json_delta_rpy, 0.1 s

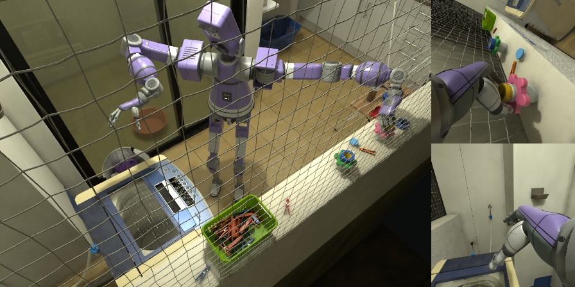R 494 -366 1290, 74 -1 -68, 35 -85 39, 96, tips 15 -12 123, 21 106 124, 4 106 125, -13 107 122. L 187 789 1223, 33 43 -84, -80 60 0, 36, tips 15 -11 124, 15 -82 126, 6 -43 72, -10 -41 63. Base. Camera 1266 245 2300, -60 -16 -79, -22 97 -2

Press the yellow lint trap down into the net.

{"left": {"ring": {"ring_x": 0.0, "ring_y": 0.3, "ring_z": 1.2}}}
